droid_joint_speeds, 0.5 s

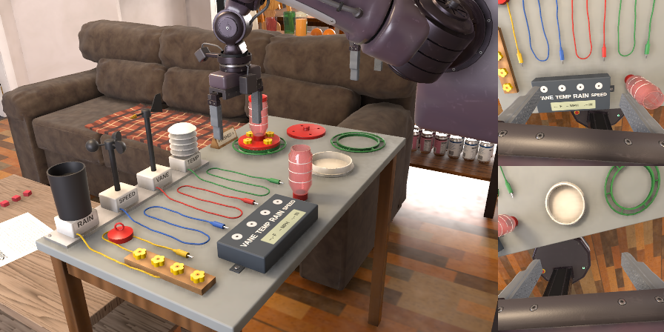R joints 139 48 -124 125 -77 28 160, 393 -206 280, 0 0 -100, 0 -100 0, 110. L joints 124 40 -122 107 -74 21 152, 472 198 233, 0 0 -100, 0 -100 0, 110. Torso joints 712. Base. Camera -202 899 577, 62 -67 -41, -75 -66 -4

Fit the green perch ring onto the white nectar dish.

[0.01, 0.00, 0.01, 0.03, 0.00, 0.00, 0.03, 0.00, 0.01, 0.02, 0.00, 0.03, 0.00, -0.01, 0.01, 0.00, 0.000, 0.172, -0.155, -0.032]
